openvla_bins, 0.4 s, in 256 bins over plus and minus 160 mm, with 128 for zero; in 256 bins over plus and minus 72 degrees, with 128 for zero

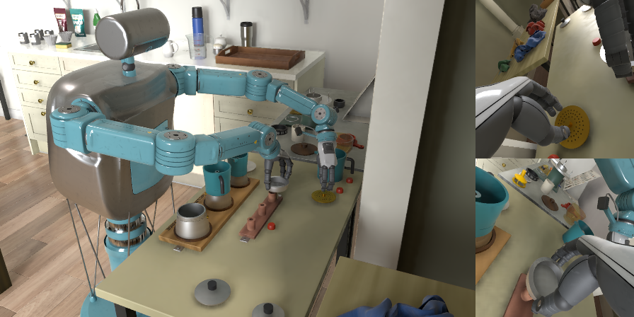R 124 69 1369, 2 90 44, 65 -35 68, 74, tips 15 2 124, 24 91 126, 6 90 125. L 280 82 1391, 1 90 44, -9 -44 90, 29, tips 15 -25 124, 23 -69 126, 6 -69 125. Base. Camera 740, -2 -90 -44

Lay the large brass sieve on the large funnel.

128 122 125 128 128 128 157 128 128 128 128 128 128 128 128 128 128 128 128 128 128 128 78 128 128 128 128 128 128 128 128 128 128 128 128
